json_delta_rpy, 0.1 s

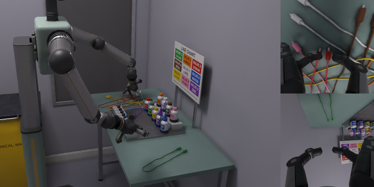R 422 -505 227, 86 20 -47, -23 97 -1, 24, tips 0 -22 129, 23 99 132, 0 20 131, -23 102 129. L 650 366 13, 15 18 -97, 35 -93 -12, 23, tips 0 21 129, 23 -100 131, 0 -19 131, -23 -100 131. Base. Camera -59 -1771 993, 31 87 -39, 95 -32 3

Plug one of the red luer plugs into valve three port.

{}
